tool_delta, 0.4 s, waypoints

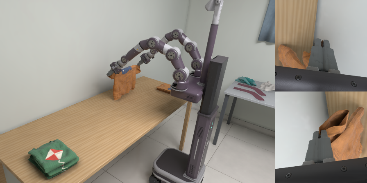R 58 623 2073, -59 73 33, 58 67 -46, 2. L -201 625 1718, -62 73 27, -57 -66 48, 4. Base. Camera 920, 3 41 91, 100 -7 0

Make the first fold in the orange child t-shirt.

R503660498480501501498 L493340498519499501498 B500500500
